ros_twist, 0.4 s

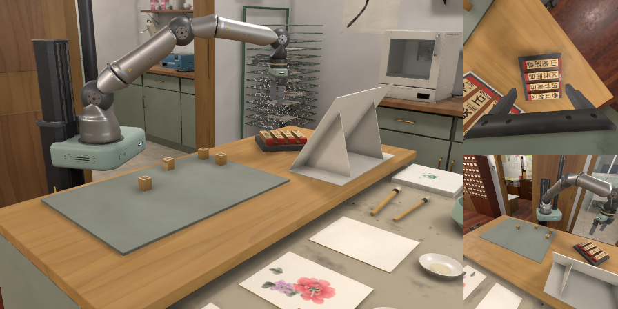R 662 240 190, 0 0 -100, -36 93 0, 100. Base. Camera 835 -1341 468, -21 93 -30, 98 22 1

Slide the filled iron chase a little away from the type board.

twist: {linear: {x: 0.012, y: 0.003, z: 0.012}, angular: {x: 0.00, y: 0.00, z: 0.00}}
gripper: {position: 0.100}
cmd_vel: {linear: {x: 0.000, y: 0.000}, angular: {z: 0.000}}
